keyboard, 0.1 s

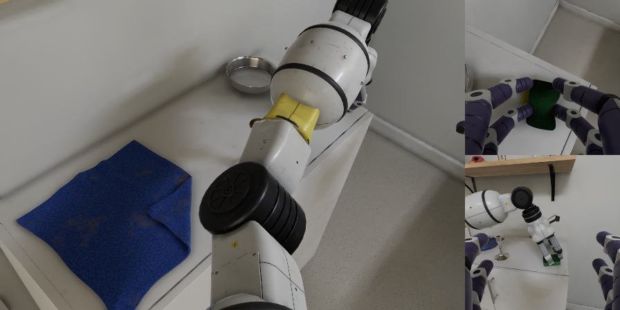R 548 476 680, -85 7 52, 52 0 85, 202, tips 29 -117 235, 29 116 235, -29 116 235, -29 -116 235. L 313 681 889, 12 91 40, 96 0 -29, 36, tips 29 31 235, 29 -31 235, -29 -31 234, -29 31 235. Camera 728, 5 72 69, 100 -7 0

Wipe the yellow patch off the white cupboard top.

L> a3 s5
